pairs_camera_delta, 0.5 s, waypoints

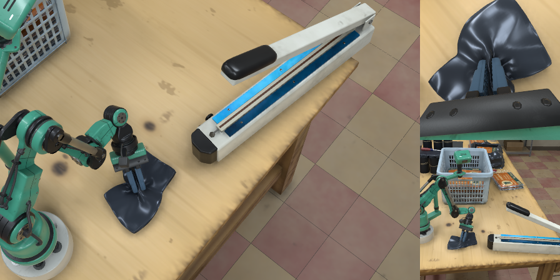R -163 103 1311, 21 86 47, -95 30 -13, 7. Camera 1244, -1 -43 -91

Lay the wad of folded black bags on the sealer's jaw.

position x=+2 y=-32 z=-67 rotation rx=-1.3 ry=-1.8 rz=-6.3 grip=-3
